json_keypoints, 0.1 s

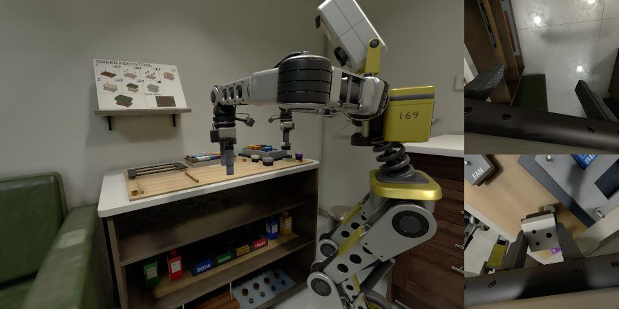R 404 -274 916, 0 0 -100, 46 -89 0, 43. L 403 364 926, 0 0 -100, -65 76 0, 110. Base. Camera 68 889 1075, 51 -84 -18, -86 -51 -4
{"right": {"points": [403.9, -273.9, 1035.7, 389.2, -245.7, 915.8, 418.1, -301.5, 915.6]}, "left": {"points": [403.2, 364.0, 1046.4, 360.8, 413.4, 926.4, 445.5, 314.7, 926.4]}, "base": [0.0, 0.0, 0.000]}

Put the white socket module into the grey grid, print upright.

{"right": {"points": [419.3, -289.2, 1052.2, 399.5, -272.0, 932.1, 439.3, -306.7, 932.2]}, "left": {"points": [403.2, 364.1, 1046.4, 360.8, 413.4, 926.4, 445.4, 314.8, 926.4]}}
